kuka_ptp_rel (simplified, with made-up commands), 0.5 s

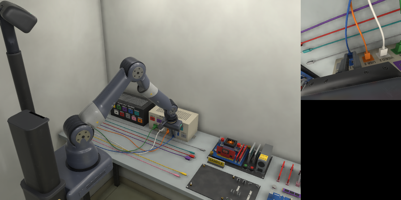R joints 26 56 80 12 31 -34, 565 -218 848, 25 -1 -97, 1 100 -1, 15. Torso joints 543. Base. Camera -652 -841 1825, 74 47 -48, 54 -84 -1

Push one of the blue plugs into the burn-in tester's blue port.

PTP_REL {A1 -0.28, A2 0.83, A3 -2.11, A4 0.51, A5 1.44, A6 -0.39}
GRIP(0.0)
